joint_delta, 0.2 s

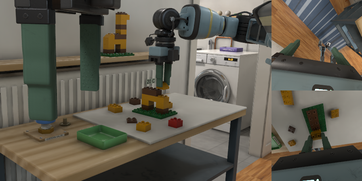R joints 140 81 -103 112 -86 94 -118, 430 -447 921, 0 -1 -100, -53 -85 1, 30. L joints -5 127 49 107 120 -87 42, 464 317 1042, 0 0 -100, 0 -100 0, 110. Torso joints 353. Base. Camera 354 602 1103, 16 -97 -20, -99 -16 3

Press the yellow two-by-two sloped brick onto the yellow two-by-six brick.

R498501500501499498501470 B500500500
